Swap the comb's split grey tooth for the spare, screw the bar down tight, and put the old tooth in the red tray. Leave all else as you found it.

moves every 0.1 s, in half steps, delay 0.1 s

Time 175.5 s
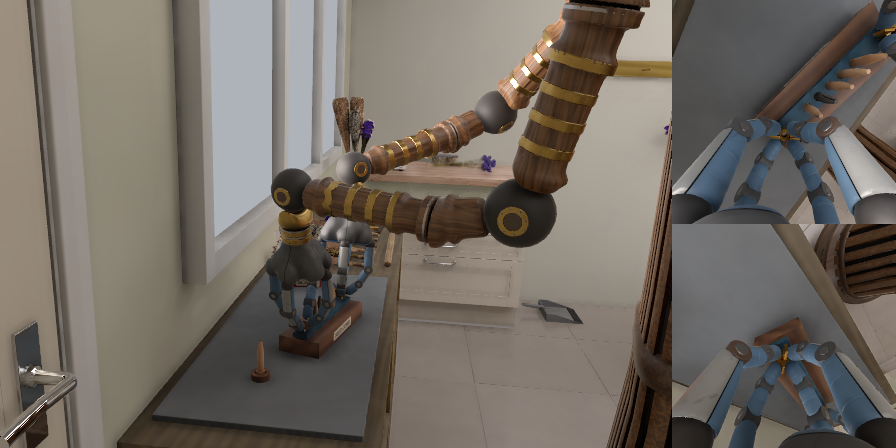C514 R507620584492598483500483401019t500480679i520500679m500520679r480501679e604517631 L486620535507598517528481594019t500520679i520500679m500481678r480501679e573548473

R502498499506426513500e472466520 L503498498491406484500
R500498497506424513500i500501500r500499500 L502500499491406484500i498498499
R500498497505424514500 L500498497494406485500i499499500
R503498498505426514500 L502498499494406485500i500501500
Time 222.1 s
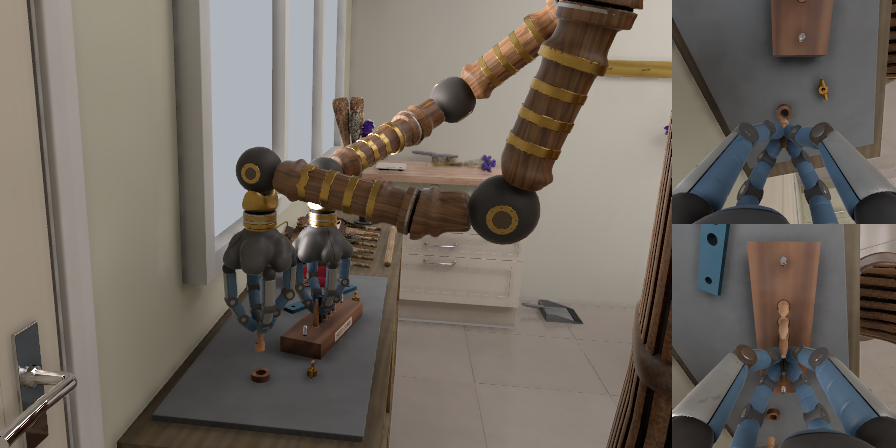C514 R495620553500600500539500408008t500486680i514500680m500514680r485500680e572509610 L467609505500600501593500538008t500512679i513500679m500485679r486500679e567547473

Rt500508494i485500491m500486491r514500491
Rt500511493i482500489m500483490r518500489
Rr517500490
hold
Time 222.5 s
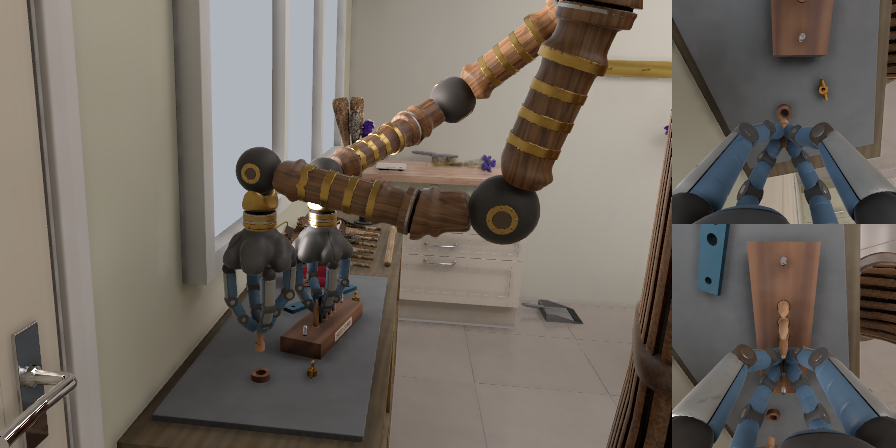C514 R495620553500600500539500408006t500487678i512500679m500513678r486500679e572510610 L467609505500600501593500538008t500512679i513500679m500485679r486500679e567547473

hold
R502484499 Lt500491495i489499494m499514492r514500492
R500468500 L503498500t500488494i485499492m499517490r517500490
R486452508 L505492507500506500500t500488493i485499491r517500489
R469446519e481470511 L508486514500514500500
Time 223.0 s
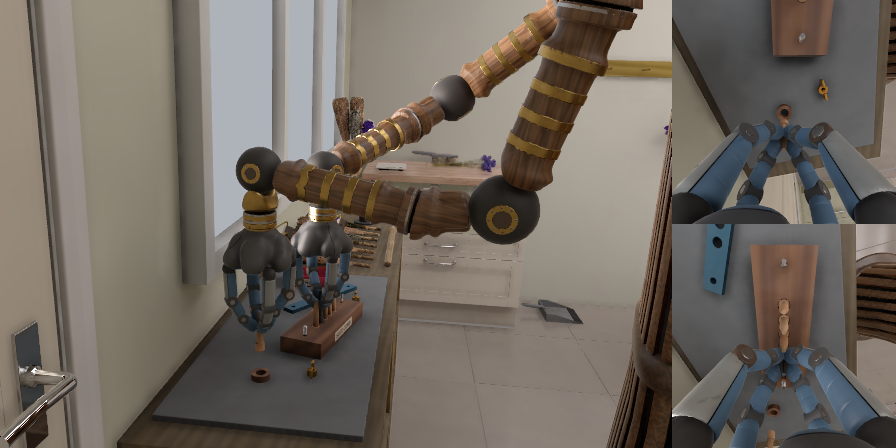C514 R493614553500600500539500408006t500487678i512500679m500513678r486500679e572507612 L467609506500600501593500536007t500512679i513499679m500485679r486500678e567547473

R458462544496506505500e491476519 L511488534500530500500m498518489
R456486570494512512500e513492530 L518494553500546500500
R475498590490518517500e547508550 L525498570500558500500
R497500600488522521500e576518566 L529498580500566500500
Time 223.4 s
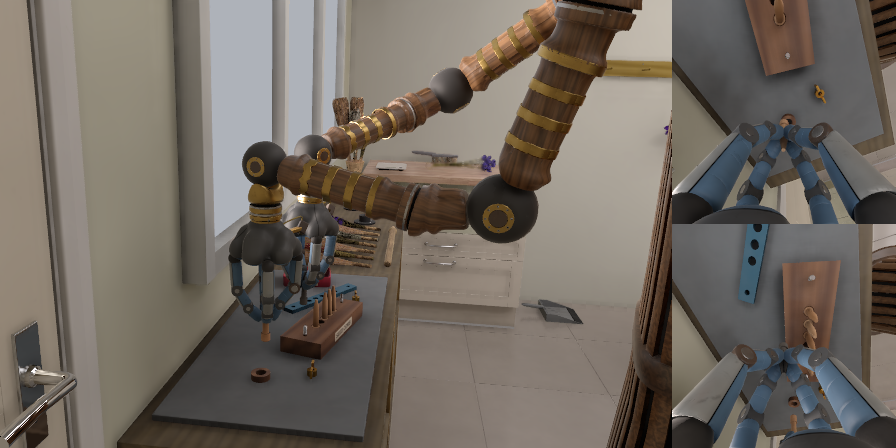C514 R484609566493600496531499405006t500487678i512500679m500513678r486500679e575505620 L470608516500600501600500505006t500511679i512499679m500486679r486500678e567547476

R509498604484524523500e590522569 L530496584501570502500
R509498604484524523500 L529496583501572502500
R508498602483524521500 L527498581500572500500
R507500600482524520500 L526500579500570500500
